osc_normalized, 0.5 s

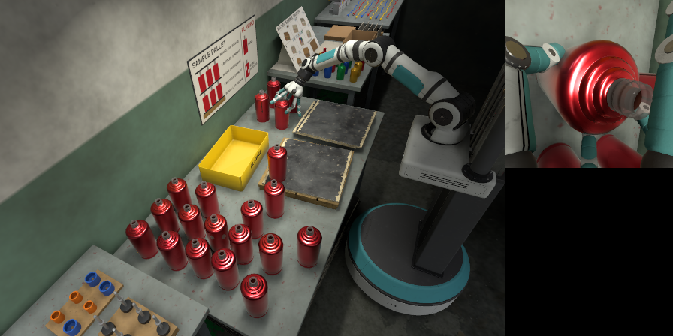R 802 -166 122, 41 46 -79, 75 -66 0, 74, tips 0 -50 146, 106 -34 136, 26 36 146, -23 33 146, -106 -34 136. Base. Camera 207 1151 1040, 39 -62 -69, -88 -47 -8

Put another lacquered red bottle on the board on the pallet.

[-0.042, 0.011, 0.337, -0.001, 0.001, 0.014, 0.25, 0.000, 0.014, -0.008, -0.035, 0.011, 0.026, 0.000, 0.000, 0.000, 0.007, -0.005, -0.003, 0.045, 0.013, 0.034, 0.000, 0.000, 0.000]
